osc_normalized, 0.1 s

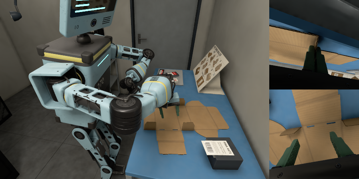R 476 -103 122, 21 2 -98, -97 -11 -21, 70. L 332 112 29, 64 7 -76, -11 99 1, 2. Base. Camera 408 -733 672, -16 83 -53, 99 16 -4

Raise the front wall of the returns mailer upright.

[0.000, 0.000, 0.000, 0.000, 0.000, 0.000, -0.27, 0.022, 0.008, 0.015, -0.007, 0.119, 0.000, 1.00, 0.000, 0.000, 0.000]
